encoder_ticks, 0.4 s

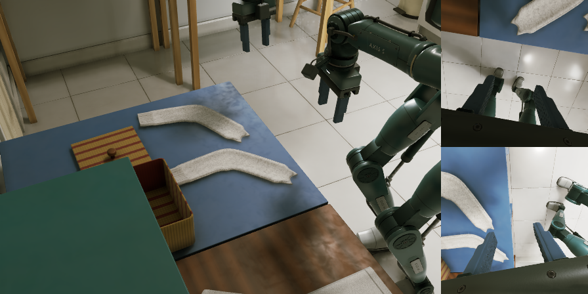R joints 93 36 -97 78 -76 80 -76, 537 -164 196, -5 20 -98, -89 -45 -5, 56. L joints 97 40 -100 110 93 -82 81, 423 139 192, 0 -2 -100, 21 -98 2, 60. Torso joints 395. Base. Camera 786 968 865, -9 -73 -67, -99 14 -1
3107,2453,947,2940,1183,2957,1188,56,3152,2506,907,3300,3110,1120,2971,60,395,0,0,2048

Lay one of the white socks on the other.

3042,2446,909,2874,1195,2818,1441,37,3077,2427,870,3348,3013,1180,3176,41,395,0,0,2048
